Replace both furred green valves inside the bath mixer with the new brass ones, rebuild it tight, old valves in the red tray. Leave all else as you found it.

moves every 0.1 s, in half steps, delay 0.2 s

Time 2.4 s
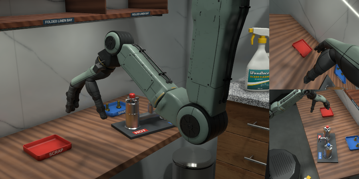C517 R457598505500600500413500550115t519487648i527625649m505626650r484626645e538581439

hold
R500496500
R500484500e500484500
R500470500e501468498
R500458500e500460500
R500448500e495460504
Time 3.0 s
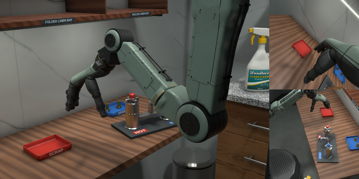C517 R457595505500600500413500550115t519487648i527625649m505626650r484626645e538579439

R500452500e498460503
R500462500e500460500
R500462500e500460500
R500460500e500460500
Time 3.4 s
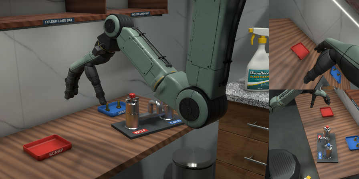C517 R457585505500600500413500550115t519487648i527625649m505626650r484626645e537570440

R500460500e500460500
R500460500e500460500
R500460500e500460500
R500464500e501460498
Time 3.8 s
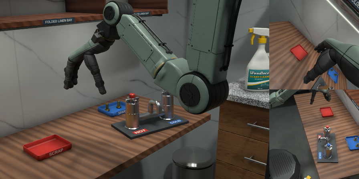C517 R457576505500600500413500550115t519487648i527625649m505626650r484626645e537561440

R500476500e506462494
hold
hold
R500500500
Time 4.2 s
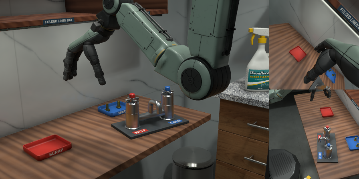C517 R457569505500600500413500550115t519487648i527625649m505626650r484626645e538553439

hold
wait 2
Ri499500500m500492500r500498500
Ri496500500m500469494r500477500
Ri494500499m501440472r501439484
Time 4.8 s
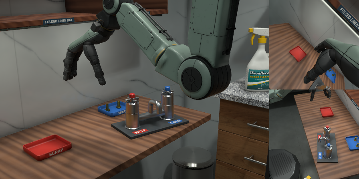C517 R457570505500600500413500550115t519487648i527625649m505626650r484626645e538552439

Ri494500499m502439447r502428449
Rm503463453r502452438
Rr502484454
Rm501497492r501501484
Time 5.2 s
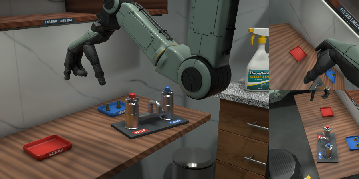C517 R457570505500600500413500550089t519487647i521625648m506565621r485564627e538552439

Rm500499494r501500495
hold
Rr500499498
Rm500500499
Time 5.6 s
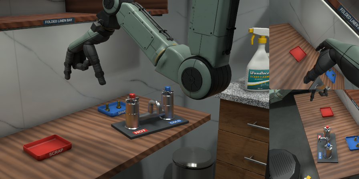C517 R457570505500600500413500550083t519487647i520625648m508552593r487549582e538552439

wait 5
R503500502i500498501
R515504514500504500500t500504501i499490502
R528508530500508500500t500507501i499486502
R547512552500512500500t500510501i500486501
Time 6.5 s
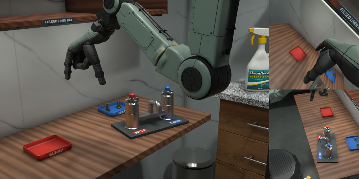C517 R457570505500600500413500550083t519487647i520625648m508553590r487548580e538552439

R561516568500514500500t500510500i500489500
R568520575500516500500t500510500i500490500
R570520576501518498500t500510500i500490500
R568520578501518498500t500511500i500490500
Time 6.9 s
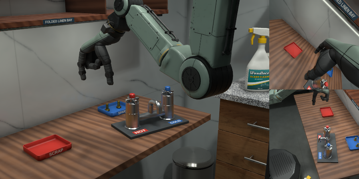C517 R467572516500600500418500557063t520498649i519608650m508553590r487548580e539552440

R568518578501516498500t500511500i500490500
R568518575501516498500t500511500i500489500
R564518570503516499500t500511500i501489500
R549512556503514499500t500511500i500494500
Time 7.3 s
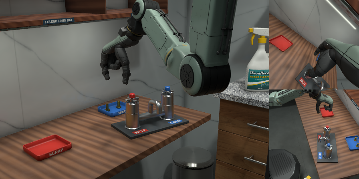C517 R482577533500600499426500567044t520511649i519595650m508553590r487548580e539552444

R532508535501510498500t500510500i500495500
R515504517t500501500
R504500505t501510498i502484497m500500498r500500498
Rt500500499i500499500m500500499r500500499
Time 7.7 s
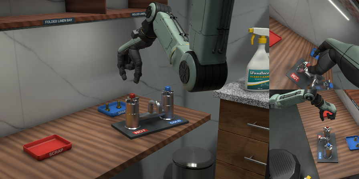C517 R493580546499600499433500574026t520524649i520585650m508552590r487548580e539551449

Rt500503500m500500501
Rt499500501i499507501m500500501r500500501
hold
hold
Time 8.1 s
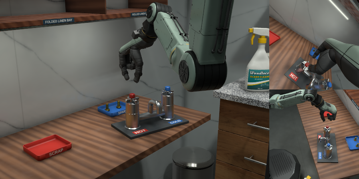C517 R494580546500600500433500574020t520527648i520580650m508552589r487548579e539551449

Rt500501500
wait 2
R500502500500510500500
R500506500500522500500
R502510501500534500500
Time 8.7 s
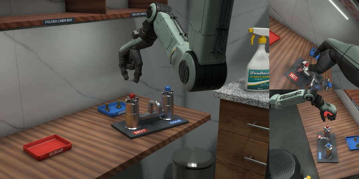C517 R494580546500600500433500574019t520529649i520582650m508552590r487548580e539551449

R502512501500544500500
R500514500500550500500
R502514501503552499500
R502516501503554499500
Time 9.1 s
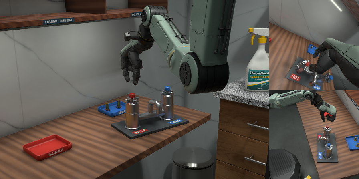C517 R494582546500600499454501589019t520529649i520582650m508552590r487548580e539552445

R502516501500554500500
R502514501500550500500
R500514500500546500500
R500510500500536500500
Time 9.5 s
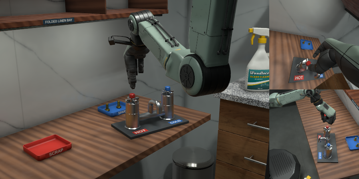C517 R495585547500600500493500600019t520529649i520583650m508552590r487548580e538552443

R499506502498524499500
R499502502498512499500
hold
hold
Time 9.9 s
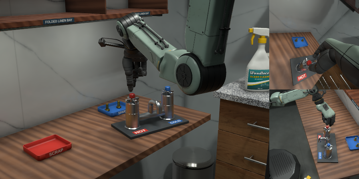C517 R495588547499600500521500598019t520529649i520583650m508552590r487548580e536552445

hold
hold
hold
R500512500500498500500
R503526499
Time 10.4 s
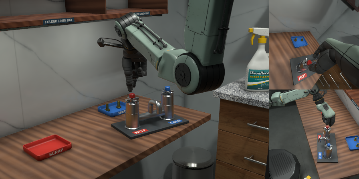C517 R495588547500600500523500597019t520529649i520583650m508552590r487548580e536551446

R501530498503498499500
R500528500
R498528499
R500528500
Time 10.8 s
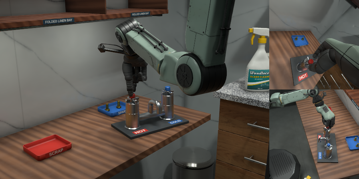C517 R495593547500600500521500598019t520529649i520583650m508552590r487548580e537552444

R500526500
R500522500
R498514499
hold
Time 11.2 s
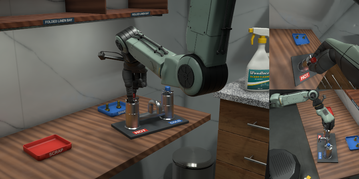C517 R495599547500600500521499598019t520529649i520583650m508552590r487548580e537552443

hold
hold
R500504500
R500506500
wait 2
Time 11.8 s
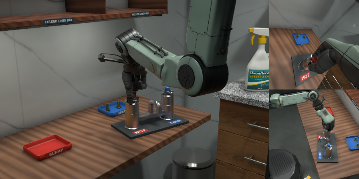C517 R495600547500600501521499598019t520529649i520582650m508552590r487548580e537552443

R501498498
R503488499i499501500
R502482501
R499480502
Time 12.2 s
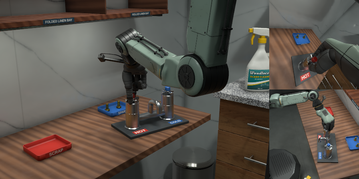C517 R495600547500600501521499598019t520529649i520583650m508552590r487548580e537552443

hold
R500496500
Ri500499500
R500500500
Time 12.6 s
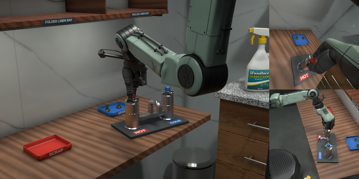C517 R495597547500600501521499598019t520529649i520583650m508552590r487548580e537552443

Rt500502500i500498500
Rt500505500i501495500
Rt500508500i501492500
Rt500510500i501490500
Rt500502500i500497500
Rt501511497i502488496m500500498r500500498
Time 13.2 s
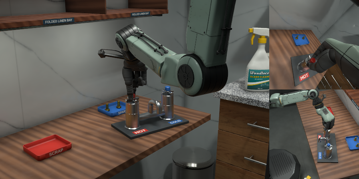C517 R495597547500600501521499598010t520535649i521577650m508552589r487548580e537552443

Rt503530488i505470487m500500496r500500496
Rt506546476i509455474
Rt506547474i505454472m500500496r500500496
Rt508548474i499458474m500500496r500500497
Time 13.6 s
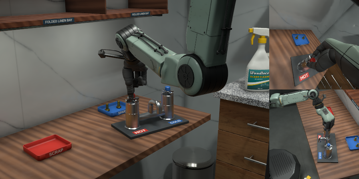C517 R495597547500600501521499598003t520540648i531570649m508552587r487548577e537552443

R512500500498500499500t510545476i505457473m500500496r500500497
Rt502530482m500500496r500501497
R521502497m500500496r500501497
Rt494482506i498509502m500500507r500500507
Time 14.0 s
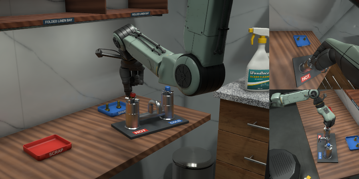C517 R492596547499600501520499598000t525556642i523566648m508552582r487549573e537552444

Rt494479506i498512502r500499507
R518504495t494476505i497515502r500499507
Rt491478503i497515502m500500503
Rt494486501m500500502
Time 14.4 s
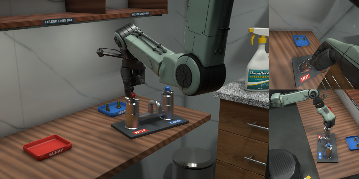C517 R494596547500600501521499598002t526542647i522574649m508552587r487548578e537552444

Rt498493501i499506501
R496502499t501501500i500501500
Rt501504500i500499500
Rt501504500
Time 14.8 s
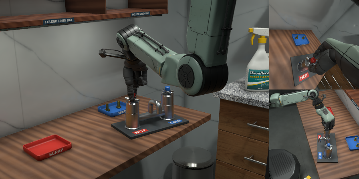C517 R495597547500600500521500598025t518525649i520585651m508552590r487548580e537552443

Ri500498500
hold
Ri500498499
R500500500
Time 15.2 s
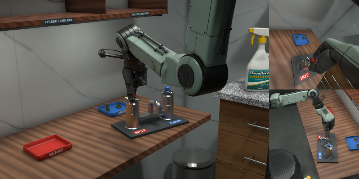C517 R495597547500600500521500598020t519529649i520584651m508552590r487548580e537552443

R500496500
R500482500
R500466500
R500462500
